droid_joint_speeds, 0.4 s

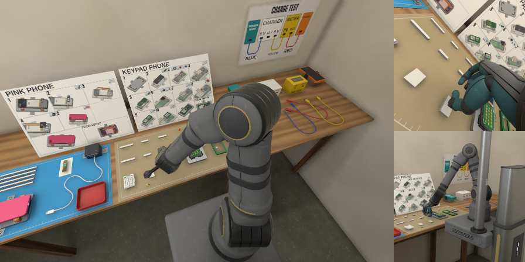R joints 19 21 49 141 69 -32 -52, 389 141 39, 1 -1 -100, 100 0 1, 8, tips 15 25 90, 15 54 91, 5 36 62. Torso joints 528. Base. Camera 11 134 692, 59 -21 -78, -33 -94 0

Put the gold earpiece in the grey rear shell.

[0.26, 0.09, 0.23, 0.02, -1.11, 0.52, -0.06, 0.90, 0.000, 0.000, 0.000, 0.000, 0.000, 0.000, 0.000, 0.000, 0.000, 0.000, 0.000, 0.000, 0.000]
